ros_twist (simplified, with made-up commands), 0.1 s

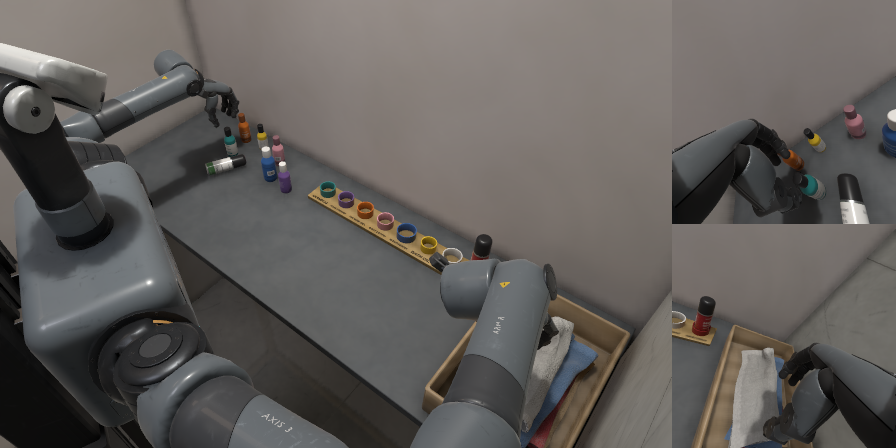R 567 -259 207, -1 -2 -100, 99 -11 -1, 58, tips 17 9 124, 27 84 125, 6 84 125, -16 84 121. L 384 688 134, -1 0 -100, -90 -44 1, 42, tips 17 -17 124, 26 -76 125, 6 -76 125, -15 -76 121. Base. Camera 150 -534 933, 29 63 -72, 89 -46 -4

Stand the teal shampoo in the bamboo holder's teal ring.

right_twist: {linear: {x: 0.000, y: 0.000, z: 0.000}, angular: {x: 0.00, y: 0.00, z: 0.00}}
right_gripper: {position: 0.058}
right_thumb: {thumb_x: 0.000, thumb_y: 0.000, thumb_z: 0.000}
right_index: {index_x: 0.000, index_y: 0.000, index_z: 0.000}
right_middle: {middle_x: 0.000, middle_y: 0.000, middle_z: 0.000}
right_ring: {ring_x: 0.000, ring_y: 0.000, ring_z: 0.000}
left_twist: {linear: {x: 0.000, y: 0.001, z: -0.021}, angular: {x: 0.00, y: 0.00, z: 0.00}}
left_gripper: {position: 0.042}
left_thumb: {thumb_x: 0.000, thumb_y: 0.000, thumb_z: 0.000}
left_index: {index_x: 0.000, index_y: 0.000, index_z: 0.000}
left_middle: {middle_x: 0.000, middle_y: 0.000, middle_z: 0.000}
left_ring: {ring_x: 0.000, ring_y: 0.000, ring_z: 0.000}
cmd_vel: {linear: {x: 0.000, y: 0.000}, angular: {z: 0.00}}
